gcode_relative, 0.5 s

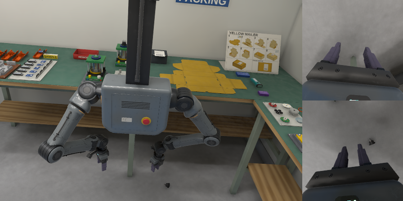R 169 -163 209, 5 7 -100, 65 -76 -2, 30. L 112 202 277, 0 0 -100, 87 50 0, 68. Base. Camera -1055 -10 1501, 86 -5 -51, -1 -100 9

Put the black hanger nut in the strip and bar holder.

T1 G91 G1 X27.1 Y-64.3 Z-95.5 A-11.7 B11.3 C11.2 S52.3
